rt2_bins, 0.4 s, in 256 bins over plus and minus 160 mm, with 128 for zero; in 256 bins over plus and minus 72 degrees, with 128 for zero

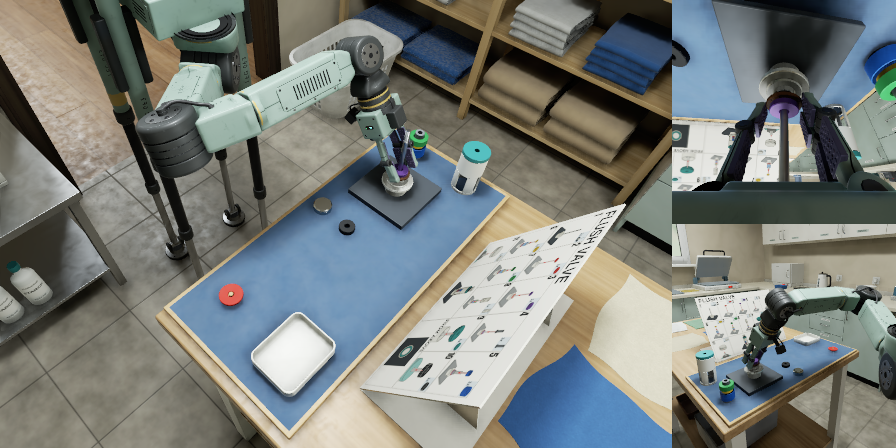R 650 184 96, 49 13 -86, -27 96 0, 43. Base. Camera 1074 -384 804, -44 41 -80, 64 77 5

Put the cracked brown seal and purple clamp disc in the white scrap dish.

0 128 128 178 128 129 128 185 128 128 128
